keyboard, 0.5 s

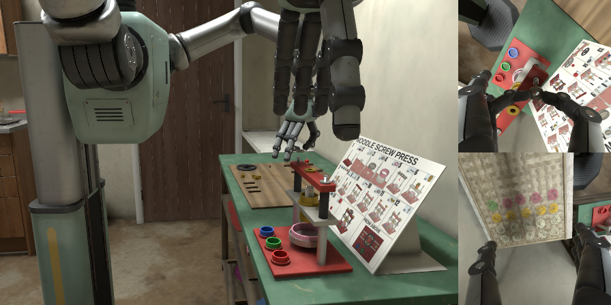R 81 30 313, 0 100 0, -1 0 100, 126, tips 0 -75 145, 23 74 147, 0 74 147, -23 74 147. L 200 211 936, -1 100 0, 80 0 60, 17, tips 0 20 129, 23 -77 145, 0 -14 130, -23 -79 144. Base. Camera 469, 0 22 98, 100 1 0

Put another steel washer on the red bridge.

L> a5 f18 w6 x15
